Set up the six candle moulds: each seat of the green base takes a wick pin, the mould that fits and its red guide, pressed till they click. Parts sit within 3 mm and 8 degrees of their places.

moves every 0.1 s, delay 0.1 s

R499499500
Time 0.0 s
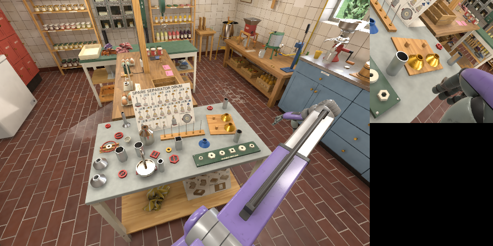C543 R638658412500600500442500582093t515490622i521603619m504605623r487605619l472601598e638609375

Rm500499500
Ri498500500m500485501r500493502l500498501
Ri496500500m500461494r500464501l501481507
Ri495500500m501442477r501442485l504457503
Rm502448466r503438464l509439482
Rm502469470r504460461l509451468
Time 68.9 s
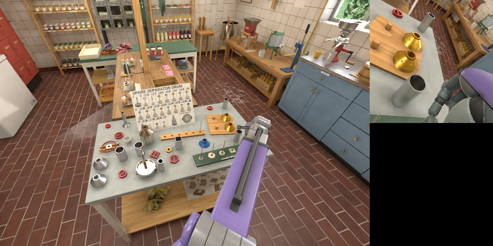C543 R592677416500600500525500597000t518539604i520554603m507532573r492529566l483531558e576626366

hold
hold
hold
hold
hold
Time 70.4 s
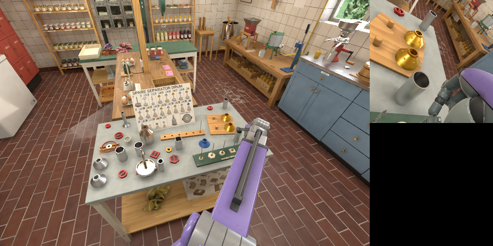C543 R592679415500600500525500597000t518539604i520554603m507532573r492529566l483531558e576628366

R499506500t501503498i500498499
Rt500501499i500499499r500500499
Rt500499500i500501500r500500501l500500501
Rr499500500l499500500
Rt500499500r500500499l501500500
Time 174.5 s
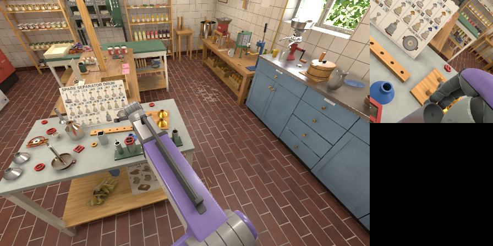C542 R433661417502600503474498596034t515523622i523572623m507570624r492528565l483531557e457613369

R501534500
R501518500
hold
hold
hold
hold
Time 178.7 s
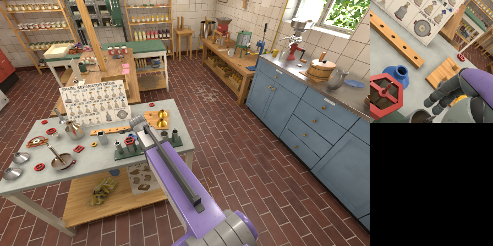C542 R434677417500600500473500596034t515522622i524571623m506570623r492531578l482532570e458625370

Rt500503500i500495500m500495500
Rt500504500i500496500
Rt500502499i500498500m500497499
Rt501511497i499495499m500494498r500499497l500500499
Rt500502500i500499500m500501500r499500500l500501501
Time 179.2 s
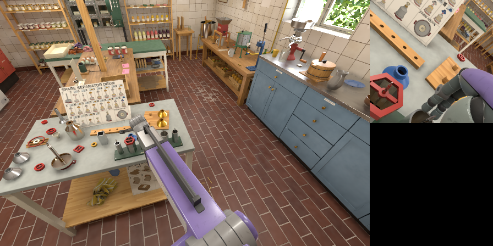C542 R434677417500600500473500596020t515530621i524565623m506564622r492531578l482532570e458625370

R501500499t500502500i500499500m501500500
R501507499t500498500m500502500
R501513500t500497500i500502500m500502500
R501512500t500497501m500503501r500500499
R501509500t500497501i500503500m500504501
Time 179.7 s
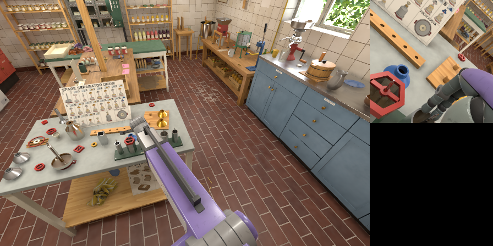C542 R433678417500600500473500596018t515531620i524565623m506564622r491531579l482532570e458627371

R501500500t500496502
R501492501t500494502m500504501
R501490500m500504502
Rt500499500m500501500
Rt500501500m500499500
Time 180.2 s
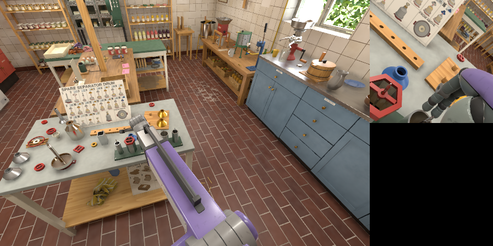C542 R434675417500600500473500596026t515527622i524567623m506569623r491531579l482532570e458624370

hold
hold
R501486500
R501472500
R501466500
R501470500
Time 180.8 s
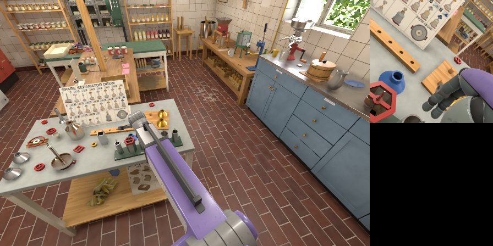C542 R434667417500600500474500596025t515528622i524567623m506567623r491531579l482532570e458617370

R500480500
hold
hold
hold
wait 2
B505501500
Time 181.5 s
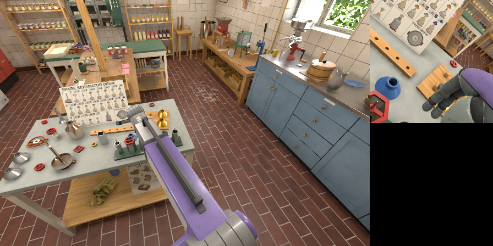C542 R434662417500600500473500596025t515528622i524567623m506567623r491531579l482532570e458613370

B514501500
B525502500
R500501502 B534502500
B541503500
B548503500
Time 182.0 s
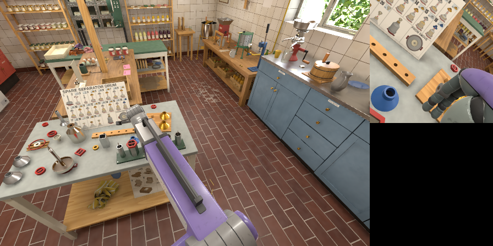C542 R432662422500600500473500596025t515528622i524567623m506567623r491531579l482532570e455614377

B554504500
B558504500
B559504500
B558504500
B555504500
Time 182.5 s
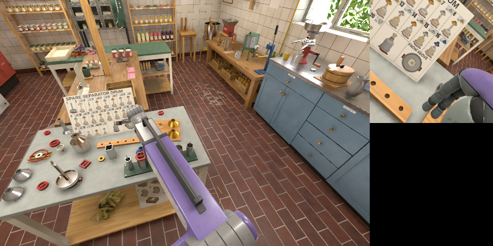C542 R428665419500600500473500596025t515528622i524567623m506567623r491531579l482532570e451616374

B551503500
B545503500
B537502500
B529502500
B519501500
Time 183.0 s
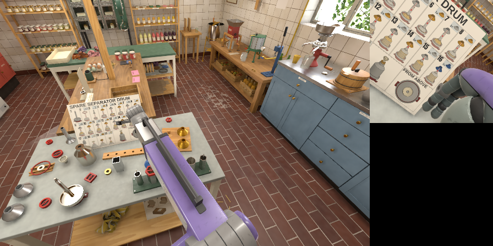C542 R433661423500600500474501596025t515528622i524567623m506567623r491531579l482532570e457612377

hold
hold
hold
hold
hold
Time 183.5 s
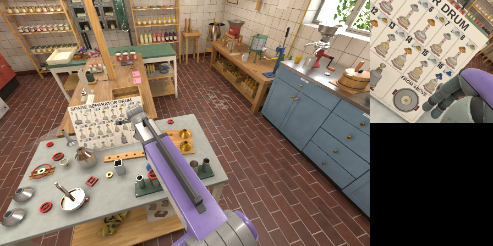C541 R434661421500600500474500597025t515528622i524567623m506567623r491531579l482532570e458612374

hold
hold
R507505511500502500500t500497500i500503500m500503500
R515510524500503500500t500493500i500506500m500507500
R522513538500505500500t500490500i500509500m500510500
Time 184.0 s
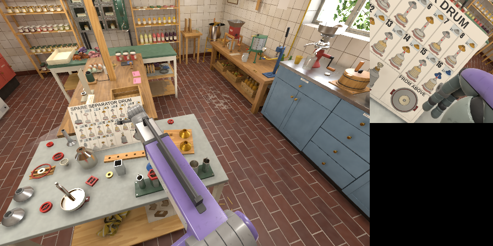C541 R437664426500600499476501597030t515525622i524570623m506570623r491531579l482532570e460614378

R525512544500506500500t500489500i500511500m500511500
R528512548501507500500t500490500i500511500m500510500
R528510548501507500500t500493500i500507500m500507500
R529509549501507500500
R528509549501506500500
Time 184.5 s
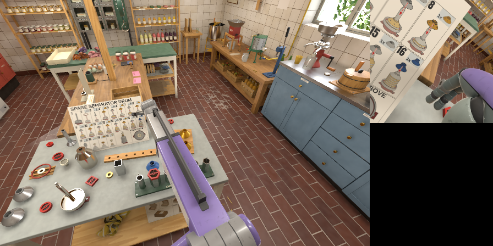C541 R450670450500600499488501599056t515512622i524583623m506583623r491531579l482532570e467619400

R528511549501506500500
R528513548501507500500
R527516547501507500500
R527520546501507500500
R525526543501506500500
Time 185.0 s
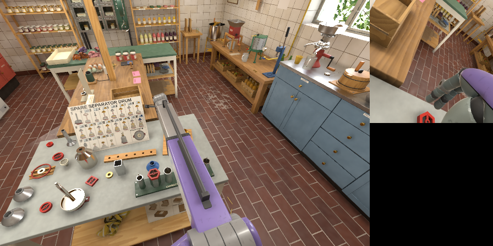C541 R464678474500600499499501600057t515512622i524583623m506584623r491531579l482532570e476626423

R523529538501505500500
R517530528501504500500
R511527518501503500500
R504516507
hold
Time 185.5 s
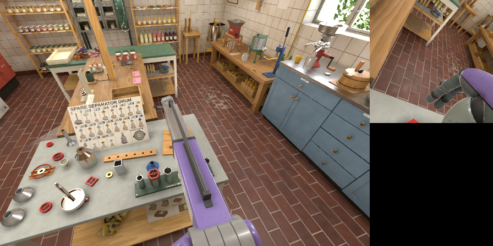C541 R472692487500600500505500600057t515512622i524583623m506584623r491531579l482532570e480639435

hold
hold
hold
hold
R504509497
R507519494
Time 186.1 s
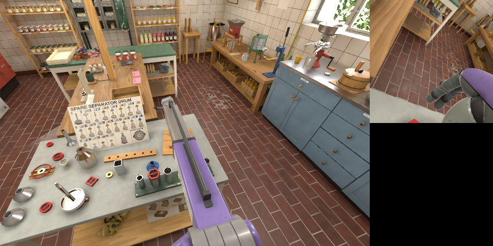C541 R472693487500600500505500600057t515512622i524583623m506584623r491531579l482532570e481640435

R506524494
R503520497
R501512499
hold
hold
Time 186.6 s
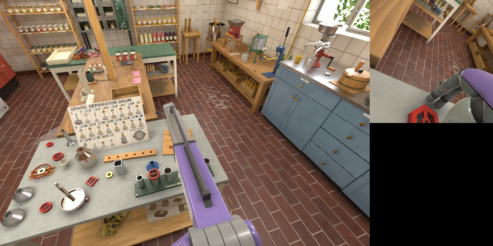C541 R474702486500600500505500600057t515512622i524583623m506584623r491531579l482532570e482647434

Rt500502500i500497500m500498500
Rt500506500i500494500m500495500
Rt500505500
Ri500495500m500495500
Ri500495500m500495500
Ri500495500m500495500
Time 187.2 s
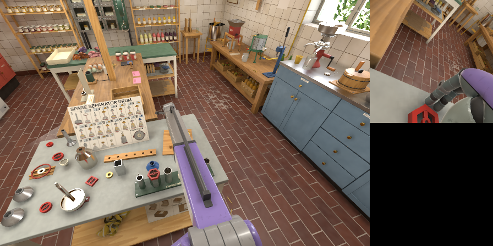C541 R474702486500600500505500600046t515517622i524577623m506578623r491531579l482532570e482647434

Rt500501500i500495500m500495500
Rt500503500i500495500m500495500
Rt500499500i500501500m500495500
Rt500502500i500499500m500499500
Rt501514497i499494499m500495498r501499497l501500499
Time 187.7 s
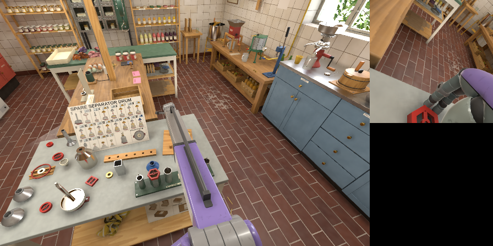C541 R474702486500600500505500600042t515516622i524573623m506572623r491531579l482532570e482647434

Rt502526493i499488498m500490496r501499496l501499496
R501498499t503532490i498484497m499485495l502499496
R501493499t503530490m499485495r500499496l502499496
R501487499t503531490i498482496m499483494r500499496l502500496
R500480499r500499496l501499496
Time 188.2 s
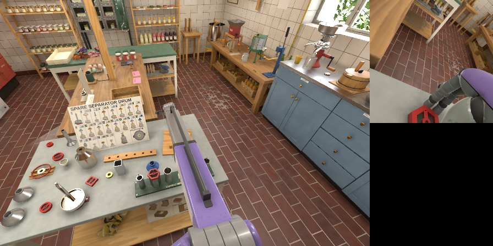C541 R474700486500600500505500600037t515519622i523572623m506572623r492530574l483531565e482645433

R500476499r500499496l501499496
R500473499r500499496l500499496
R501474500
R501483499i499483496r500499496l500500498
Rr500499496l500501498
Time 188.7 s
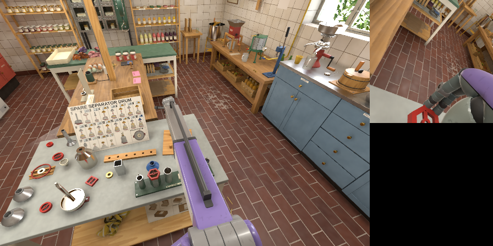C541 R474689486500600500505500600037t515519622i523571623m506571623r492529569l483530559e482635433

hold
Rr500500497l500501499
hold
R500493499
R500483499m499485494r500501497
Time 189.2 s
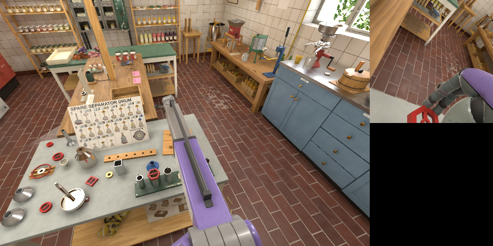C541 R473687486500600500505500600037t515519622i524571623m506571623r492528566l483531557e482635433

R501481499
hold
R501496500
hold
hold
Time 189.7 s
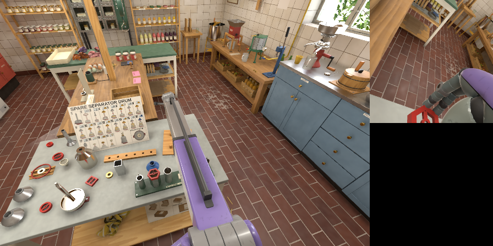C541 R474683486500600500505500600037t515519622i524571623m506571622r492529564l483531557e482631433

hold
B496504500
B489512500
B482521500
B476529500
B469535499
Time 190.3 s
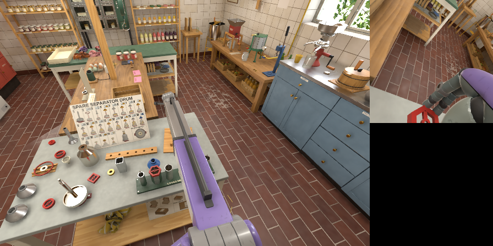C542 R474683480500600500504500600037t515519622i524571623m506571622r492529564l483531557e481631425

B464540499
B461544500
B459547500
B458548499
B459548499
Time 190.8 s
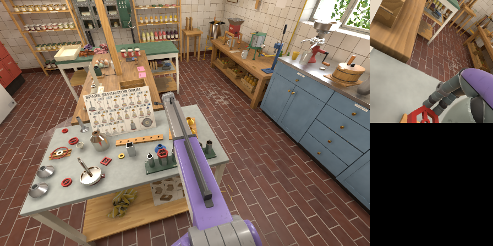C542 R472683477500600500505500600037t515519622i524571623m506571622r492529564l483531557e480631421

B461545500
B465540500
Ri497483496m500485495 B470535499
B475528499
B482520500
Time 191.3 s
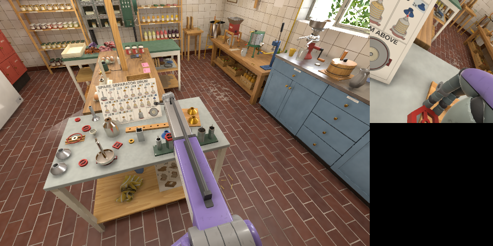C542 R478684480500600500506500600037t515519622i524571623m506571622r492529564l483531557e486632426

B490512500
hold
hold
hold
hold
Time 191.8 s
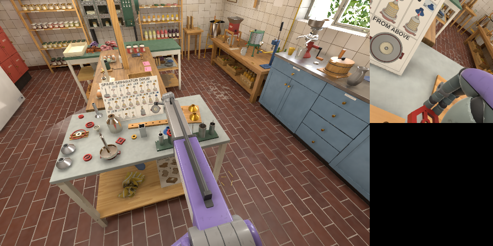C542 R473687482500600500503500600037t515519622i523571623m506571623r492529564l483531557e482635430

R512493493500498500500
R526487487500497500500
R539481482500496500500
R544478478500494501500
R547476477500494501500
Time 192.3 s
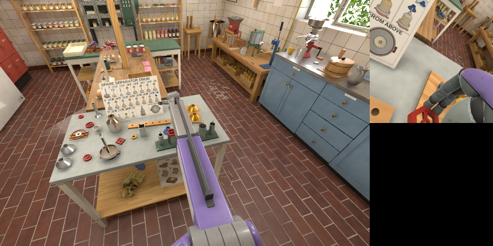C542 R484682476500600500498500600037t515519622i523571623m506571623r492529564l483531557e496629423

R549476477500494500500
R549477477499494500500
R548477477499494500500
R549479476499494500500
R550480476500494500500
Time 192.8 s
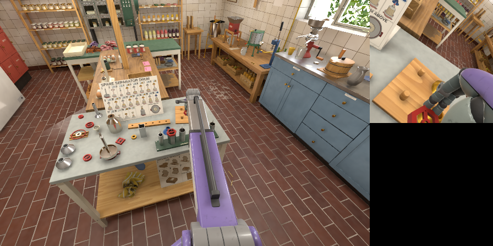C542 R509670465499600500487500599037t515519622i523571623m506571623r492529564l483531557e520619412

R550484476500494501500
R550489476499493501500t502532489
R551495476499493500500
R550502476499494500500
R540510480499495500500
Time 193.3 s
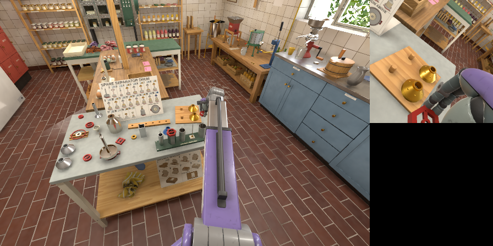C542 R535664453498600500475500597037t514519622i523571623m506571623r492529564l483531557e545616402

R528514486500497500500
R514510493
hold
hold
hold
